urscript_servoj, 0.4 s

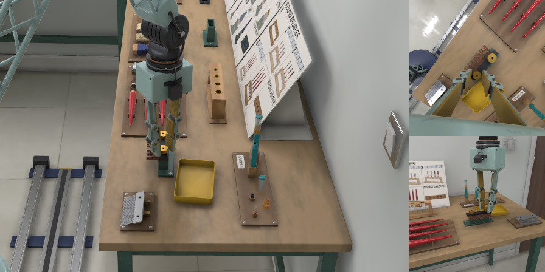R joints 41 36 116 0 29 108, 546 -445 88, 0 0 -100, 52 -85 0, 33. Torso joints 109. Base. Camera -917 -413 1136, 82 -8 -57, -6 -100 5
servoj([0.7106, 0.6252, 2.0171, -0.0024, 0.4986, 1.8821])
rq_move(207)
set_torso([0.109])
set_base([0.000, 0.000, 0.0000])

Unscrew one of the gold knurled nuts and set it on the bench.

servoj([0.7105, 0.6250, 2.0175, -0.0040, 0.4979, 1.7980])
rq_move(237)
